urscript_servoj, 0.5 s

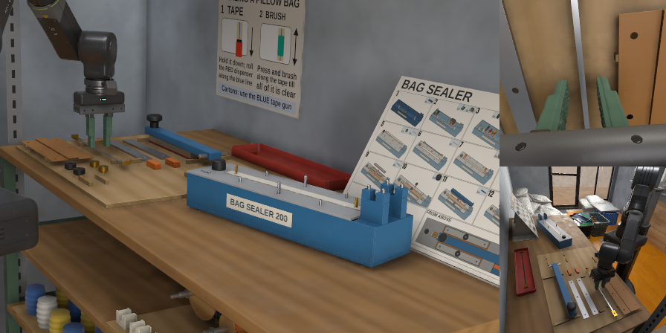R joints -32 56 72 0 52 -43, 592 252 40, 0 0 -100, -96 27 0, 28. Torso joints 523. Base. Camera -607 -1275 461, 73 64 -24, 67 -75 4
servoj([-0.5515, 0.9792, 1.2500, 0.0066, 0.9102, -0.7483])
rq_move(191)
set_torso([0.523])
set_base([0.000, 0.000, 0.0000])

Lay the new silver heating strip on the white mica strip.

servoj([-0.5522, 0.9943, 1.2511, 0.0052, 0.8939, -0.7469])
rq_move(255)
set_base([0.000, 0.000, -0.0002])
